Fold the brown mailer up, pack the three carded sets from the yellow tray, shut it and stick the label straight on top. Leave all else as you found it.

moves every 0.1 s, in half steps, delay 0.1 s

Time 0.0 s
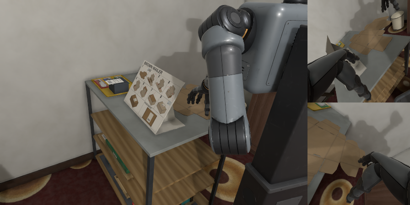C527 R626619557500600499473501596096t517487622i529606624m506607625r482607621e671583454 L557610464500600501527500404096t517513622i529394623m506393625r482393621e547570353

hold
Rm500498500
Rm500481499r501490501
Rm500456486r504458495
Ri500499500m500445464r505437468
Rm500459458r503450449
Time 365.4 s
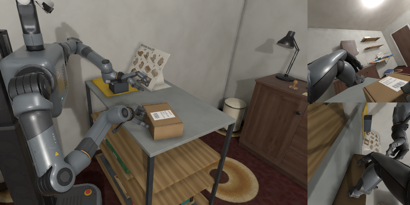C527 R495641479576560525476490597054t517498624i528594625m506544575r487540567e429624364 L488606511576556466438577488018t517471624i525436625m506436624r487460567e372572581

R549500525500492500500
R552500529500492500500e553482524
R555500530500492500500e553480526
R559500533500492500500e560472526
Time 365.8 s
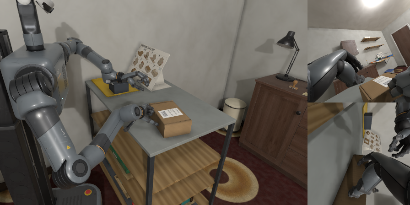C527 R506641485575560529471490595054t517498624i528594625m506544575r487540567e441620369 L488606511576556466438577488018t517471624i525436625m506436624r487460567e372572581

R562500534500490500500t500501500e562466528
R562500534500490500500
R562500534500490500500
R561500532500490500500
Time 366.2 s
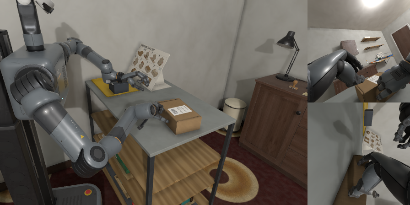C527 R520642493572560535464490593053t517498624i528594625m506544575r487540567e455612376 L488606511576556466438577488018t517471624i525436625m506436624r487460567e372572581

R561500532500492500500
R561500532501492502500
R557500531500492500500
R556498528500492500500e549426546
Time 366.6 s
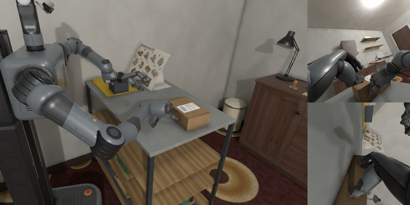C527 R533642500570560539458490590053t517499624i528594625m506544575r487540567e467599385 L488606511576556466438577488018t517471624i525436625m506436624r487460567e372572581

R551500525498492501500e542430550
R548498522498494501500e528456552
R540498522500496500500e510490549
R528498517501496502500e501508539
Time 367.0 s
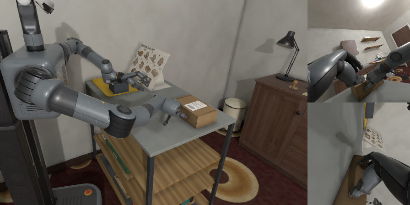C527 R544641506568559542454490588053t517499624i528594625m506544575r487540567e473589396 L488606511576556466438577488018t517471624i525436625m506436624r487460567e372572581

R502500499e502498506
R474494483500498500500
R463470473
R458448470
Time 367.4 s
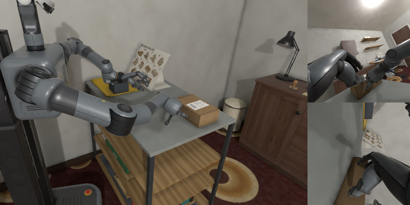C527 R541638503568560543453490587053t517499624i528594625m506544575r487540567e473586391 L488606511576556466438577488018t517471624i525436625m506436624r487460567e372572581

R452428470
R451420466501500502500 L500500500
R456428455502504508500
R464442442506510513500
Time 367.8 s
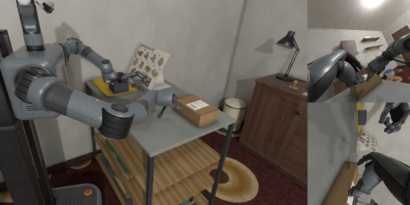C527 R531622495567561543454489588053t517499624i528594625m506544575r487540567e471580376 L488606511576556466438577488018t517471624i525436625m506436624r487460567e372572581

R476460432508516521500
R482474424510520526500
R485480421512522528500
R487482418512522528500
